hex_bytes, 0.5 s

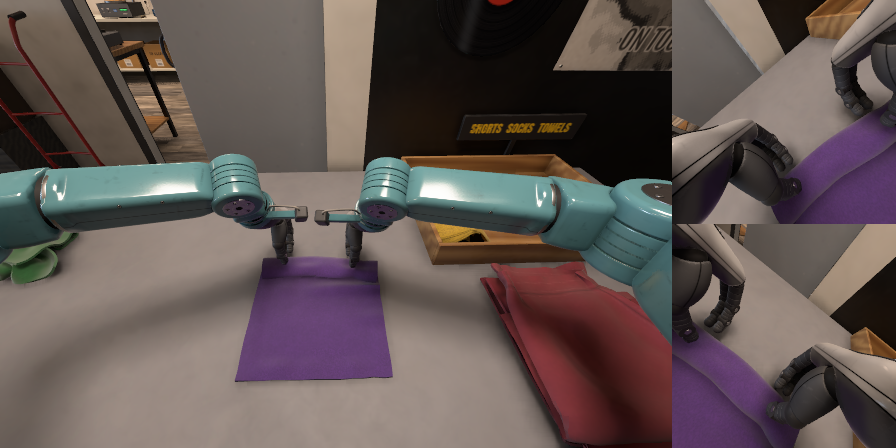R 34 421 356, -10 97 -21, 0 21 98, 21, tips 15 29 124, 21 65 126, 4 65 125. L -106 419 363, 9 97 -21, 0 -21 -98, 21, tips 15 -29 124, 21 -65 125, 4 -65 125. Base. Head 0 43. Camera 1281, 0 68 73, 100 0 0

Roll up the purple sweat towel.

7ED8408C2800800800C7D8008008008008008008008008007EC7C28BF800800800C7E800800800800800800800800800800800800800800
